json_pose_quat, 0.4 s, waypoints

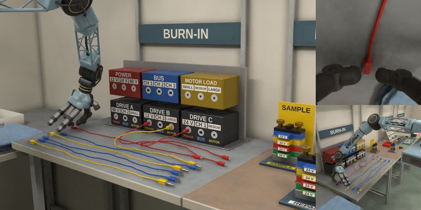R 726 406 871, -18 34 -93, -96 -28 8, 18, tips 0 -22 158, 30 125 157, 0 20 160, -30 125 157. Camera -127 -1266 1330, 62 76 -20, 77 -63 -3
{"arm": {"position": [0.726, 0.406, 0.871], "rotation": [0.081, -0.780, 0.595, 0.176], "gripper": 0.018, "thumb": [0.000, -0.022, 0.158], "index": [0.030, 0.125, 0.157], "middle": [0.000, 0.020, 0.160], "ring": [-0.030, 0.125, 0.157]}}

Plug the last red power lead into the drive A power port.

{"arm": {"position": [0.725, 0.407, 0.854], "rotation": [0.081, -0.780, 0.596, 0.175], "index": [0.030, 0.124, 0.157], "ring": [-0.030, 0.124, 0.157]}}
